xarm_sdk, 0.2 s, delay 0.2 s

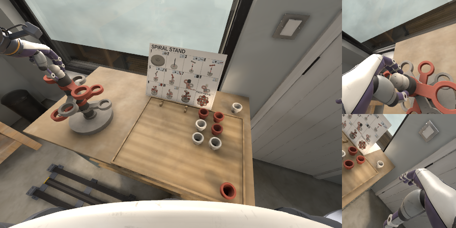R 303 -450 349, 0 0 -100, 100 0 0, 96, tips 15 -12 123, 21 106 124, 4 106 125, -13 107 122, -28 104 102. L 556 437 296, 1 -3 -100, -98 -18 -1, 39, tips 15 -20 124, 24 -74 125, 6 -75 126, -10 -40 63, -21 -39 56. Base. Head 0 52. Camera 124 0 593, 62 0 -79, 0 -100 0
right.set_servo_cartesian([303.3, -449.8, 349.3, 180.0, 0.0, 90.0])
right.set_gripper_position(850)
right.move_thumb(14.9, -12.0, 123.1)
right.move_index(21.1, 105.6, 124.2)
right.move_middle(3.9, 106.3, 125.3)
right.move_ring(-12.6, 106.7, 121.6)
right.move_little(-28.1, 104.4, 102.2)
left.set_servo_cartesian([556.3, 437.2, 296.0, -179.6, -1.7, -79.5])
left.set_gripper_position(349)
left.move_thumb(15.0, -19.8, 124.3)
left.move_index(23.7, -73.8, 124.9)
left.move_middle(6.1, -74.8, 125.6)
left.move_ring(-9.9, -40.3, 62.8)
left.move_little(-21.4, -39.4, 56.2)
base.move(0.0, 0.0, 0.0)
head.move(0.0, 52.0)

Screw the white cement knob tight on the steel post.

right.set_servo_cartesian([304.0, -450.1, 348.9, 180.0, 0.0, 90.0])
left.set_servo_cartesian([558.0, 437.4, 296.9, -180.4, -1.8, -40.0])
left.set_gripper_position(350)
left.move_thumb(15.2, -20.2, 124.3)
left.move_index(23.7, -73.9, 124.9)
left.move_ring(-9.9, -40.4, 66.2)
left.move_little(-21.6, -39.3, 59.3)
base.move(0.1, 0.1, 0.0)
